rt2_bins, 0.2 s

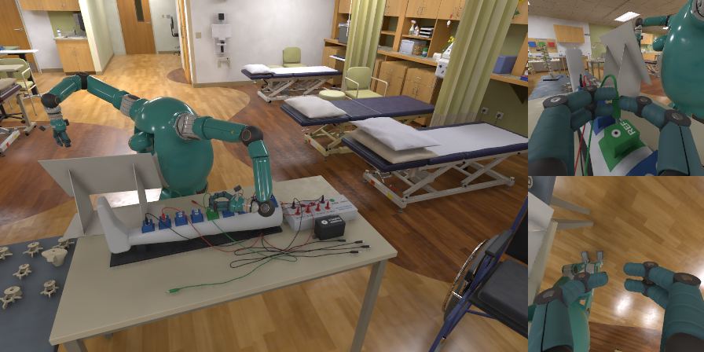R 370 -342 259, -1 2 -100, 0 -100 -2, 19, tips 0 -18 130, 12 17 131, -12 18 130. L 174 515 209, 45 -89 3, -89 -45 -5, 2, tips 0 11 129, 12 -8 130, -12 -9 130. Base. Camera 866 1335 912, -69 -54 -49, -63 78 2

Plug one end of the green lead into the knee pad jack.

0 128 128 128 128 128 128 217 128 128 128 128 128 128 128 128 128 128 128 127 128 127 128 255 128 128 128 128 128 128 128 128 128 128 128 128
